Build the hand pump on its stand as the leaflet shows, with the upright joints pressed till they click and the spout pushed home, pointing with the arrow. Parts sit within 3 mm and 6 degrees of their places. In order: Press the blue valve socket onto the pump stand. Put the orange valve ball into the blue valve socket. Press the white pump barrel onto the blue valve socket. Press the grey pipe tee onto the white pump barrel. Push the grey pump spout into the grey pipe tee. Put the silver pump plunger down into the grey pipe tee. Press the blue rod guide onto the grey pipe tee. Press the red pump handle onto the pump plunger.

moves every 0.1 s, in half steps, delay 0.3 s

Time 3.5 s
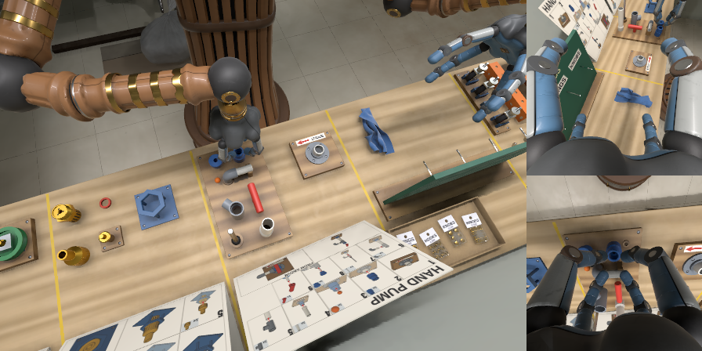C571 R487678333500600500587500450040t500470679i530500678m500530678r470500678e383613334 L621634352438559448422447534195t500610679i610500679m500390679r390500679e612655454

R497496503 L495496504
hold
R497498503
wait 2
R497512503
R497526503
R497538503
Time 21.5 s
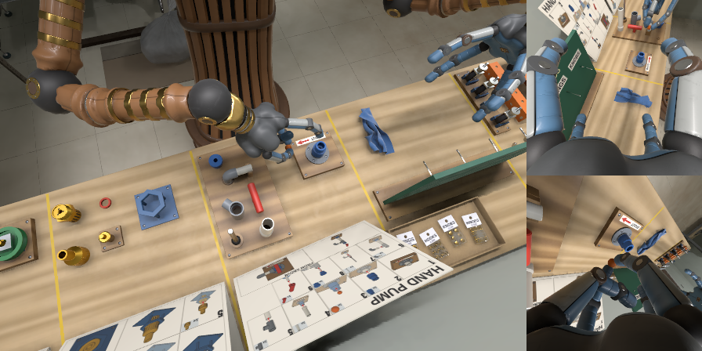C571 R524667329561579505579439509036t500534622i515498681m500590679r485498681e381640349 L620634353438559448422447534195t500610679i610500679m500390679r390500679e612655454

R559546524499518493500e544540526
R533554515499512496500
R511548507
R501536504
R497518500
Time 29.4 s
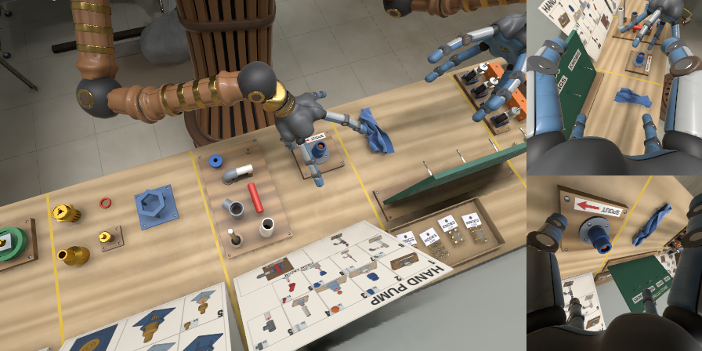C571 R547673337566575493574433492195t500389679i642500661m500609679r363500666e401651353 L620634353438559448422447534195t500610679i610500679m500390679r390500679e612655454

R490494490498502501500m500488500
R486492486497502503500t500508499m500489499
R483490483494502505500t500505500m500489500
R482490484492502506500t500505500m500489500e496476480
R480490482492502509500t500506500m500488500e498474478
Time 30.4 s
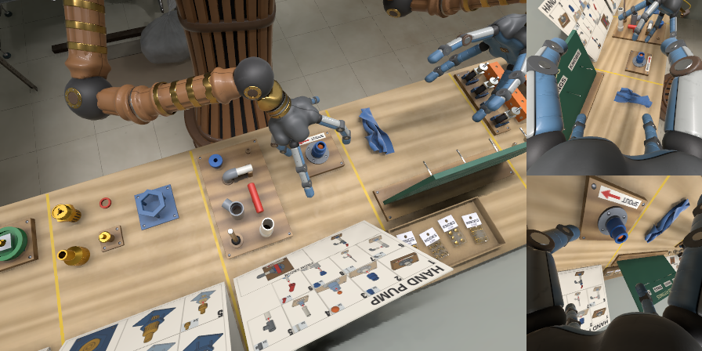C571 R540670329559579485579439496148t500412679i646500657m500580679r354500658e399645348 L620634353438559448422447534195t500610679i610500679m500390679r390500679e612655454

R474486475487502513500t500508500m500488500
R473486476487502513500t500508500m500488500
R473486476487504513500t500508500m500488500
R474488478487504513500t500511500m500488500
R475488476487504513500t500512500m500488500
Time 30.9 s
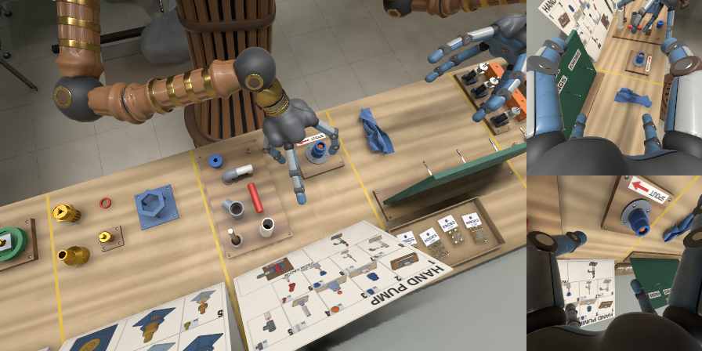C571 R533667322549583474586449500118t500425679i646500657m500563679r354500658e399638343 L620634353438559448422447534195t500610679i610500679m500390679r390500679e612655454

R475488476489504515500t500512500m500488500
R474486475489504515500t500512500m500488500
R473488476487504513500t500513500m500488500
R473490476487504513500t500513500m500494500
R474490475487504513500t500513500m500495500
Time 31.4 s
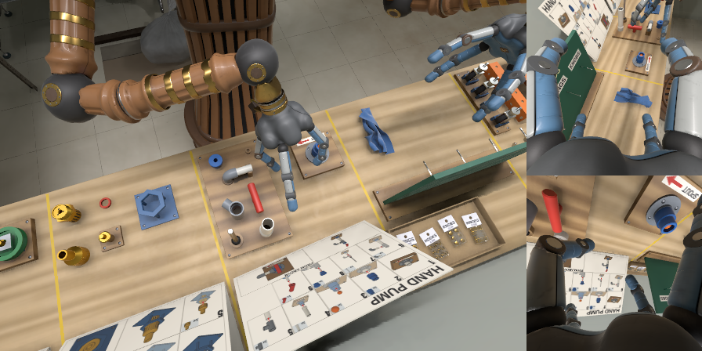C571 R526664314537585462592461502083t500442679i646500657m500545679r354500658e399631338 L620634353438559448422447534195t500610679i610500679m500390679r390500679e612655454

R476490473487502513500t500513500e504466483
R476490473487502513500t500507497i498500502m500488495r502500502
R474492475487504513500t500502500i500501500m500499500r500499500
R474494475487504513500t500502500i500500499
R476494473487504513500m500505502r499500499
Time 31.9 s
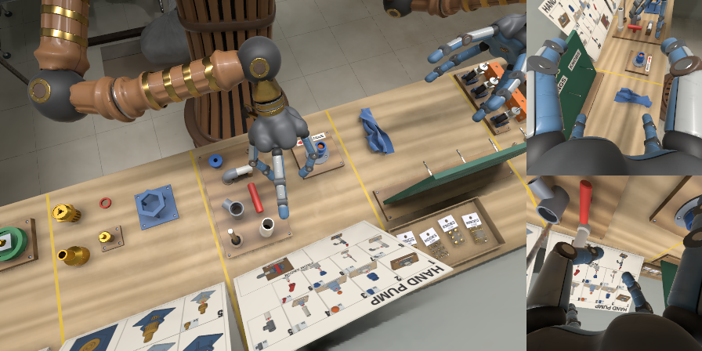C571 R519661306526583451596472504053t500462679i646500657m500535679r354500658e399623334 L620634352438559448422447534195t500610679i610500679m500390679r390500679e612655454

R477496472487504513500i502500498
R479500471487504513500i505500496
R477502469487504513500i505500496
R481506471489504512500i503500497
R484508474489504512500
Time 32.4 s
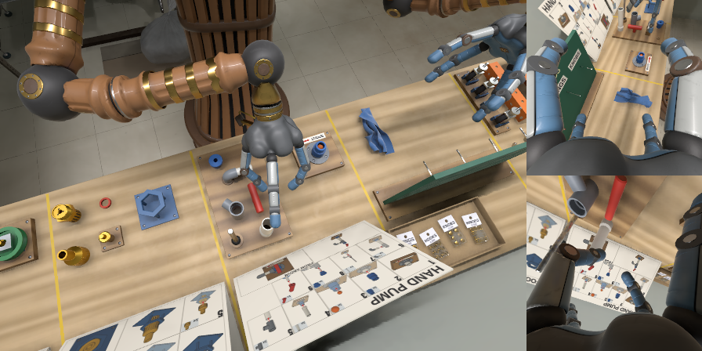C571 R513660298514579441599485503049t500465679i642500661m500534679r354500658e399617332 L620634353438559448422447534195t500610679i610500679m500390679r390500679e612655454

R488510476489502512500i501500499
R491512479492502509500i503500497
R493512482494502508500e513490494
R496512485494502505500
R497510487
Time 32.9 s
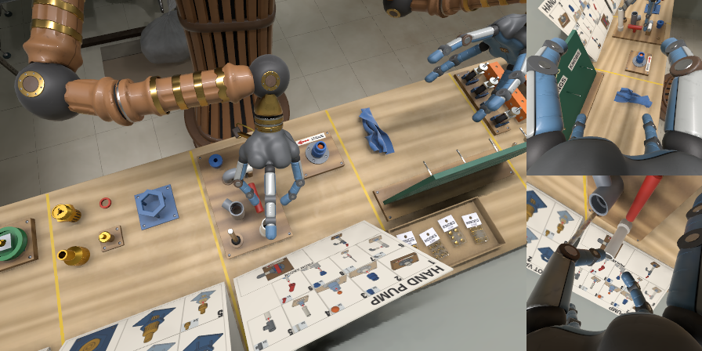C571 R509663290504574433600496502049t500465679i644500660m500534679r354500658e401614330 L620634352438559448422447534195t500610679i610500679m500390679r390500679e612655454

R496508493
R497504497
R497500500
hold
hold
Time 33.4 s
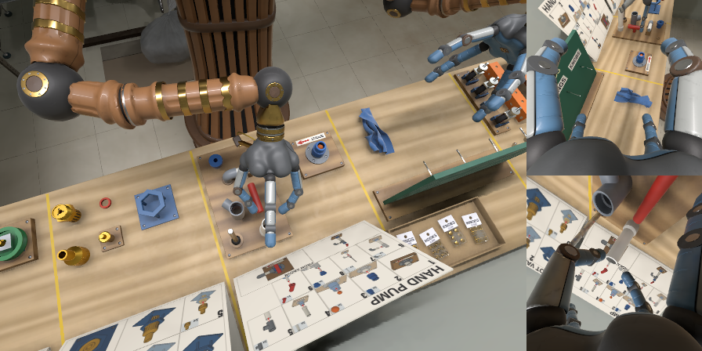C571 R508666286501572431600499500049t500465679i644500660m500534679r354500658e403613330 L620634352438559448422447534195t500610679i610500679m500390679r390500679e612655454

R499508493498500501500t500502500i502500498m500497500
R499516483500500503500t500503499m500495498r501500501
R498526476t500512495i499500501m500483492r505500504
R498530473t500502499i503500497m500497499r501500500
R498524476t500507497i501500499m500489496r503500503
R497514484t500495503i504500496m500508504r496500497
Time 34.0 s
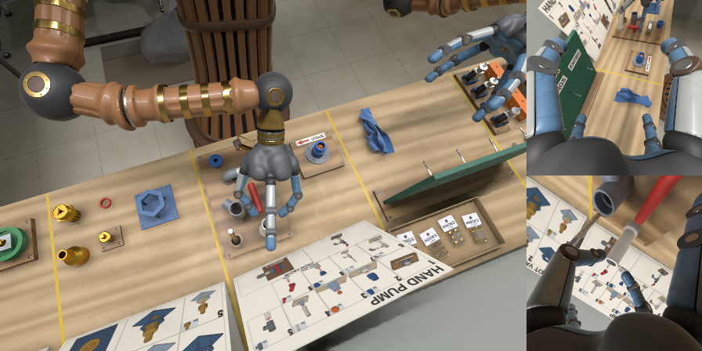C571 R508668283500572430600500500046t500467678i643500660m500532678r354500658e404614330 L620634353438559448422447534195t500610679i610500679m500390679r390500679e612655454

R498506494t500502500i502500498m500498500r501500501
Rt500495503i505500496m500509504r498500498
R497498500
hold
Rt500502501m500499501r499500499
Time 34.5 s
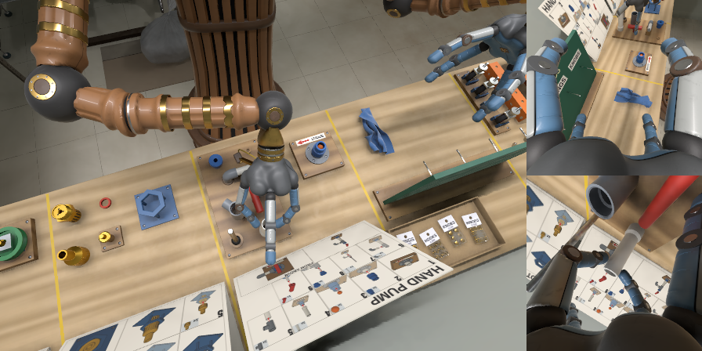C571 R508674278500572431600501500035t500472677i642500661m500526676r355500659e404616330 L620634352438559448422447534195t500610679i610500679m500390679r390500679e612655454

Rt500505500m500496500
Rt500505500m500495500
Rt500506500m500495500
Rt500505500m500495500
Rt500505500m500495500
